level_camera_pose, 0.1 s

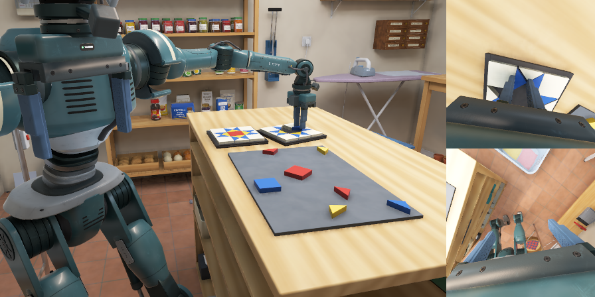R -174 123 416, 0 100 0, -54 0 -84, 110. L 283 344 1246, 0 100 0, 46 0 -89, 25. Base. Camera 376, -1 33 94, 100 2 0
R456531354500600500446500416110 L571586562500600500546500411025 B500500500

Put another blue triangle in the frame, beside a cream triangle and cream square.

L571586562500600500546500411040
